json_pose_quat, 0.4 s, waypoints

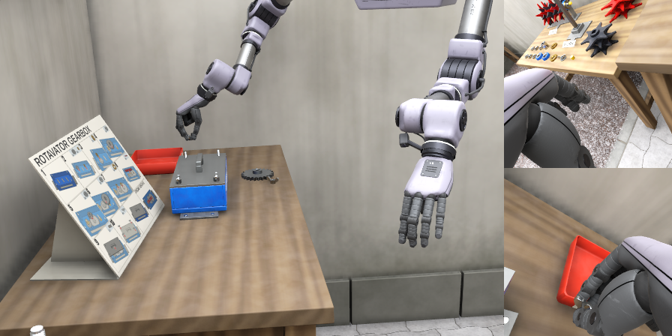R 256 -610 945, 1 -1 -100, 37 -93 1, 6, tips 15 35 124, 21 54 125, 5 58 125, -12 43 56, -28 40 50. L 596 243 917, 0 0 -100, -100 0 0, 96, tips 15 12 123, 26 -105 124, 5 -106 125, -16 -106 122, -40 -102 103. Base. Camera 1624 567 1369, -79 -54 -29, -55 83 -5
{"right": {"position": [0.256, -0.610, 0.945], "rotation": [0.004, 0.982, 0.190, 0.002], "gripper": 0.006, "thumb": [0.015, 0.035, 0.124], "index": [0.021, 0.054, 0.125], "middle": [0.005, 0.058, 0.125], "ring": [-0.012, 0.043, 0.056], "little": [-0.028, 0.040, 0.050]}, "left": {"position": [0.596, 0.243, 0.917], "rotation": [0.001, -0.707, 0.707, 0.000], "gripper": 0.096, "thumb": [0.015, 0.012, 0.123], "index": [0.026, -0.105, 0.124], "middle": [0.005, -0.106, 0.125], "ring": [-0.016, -0.106, 0.122], "little": [-0.040, -0.102, 0.103]}, "base": [0.000, 0.000, 0.000]}

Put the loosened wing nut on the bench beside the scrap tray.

{"right": {"position": [0.223, -0.628, 0.906], "rotation": [0.002, 0.994, -0.114, -0.001], "gripper": 0.000, "thumb": [0.016, 0.049, 0.120], "index": [0.021, 0.049, 0.123], "middle": [0.005, 0.048, 0.121]}}
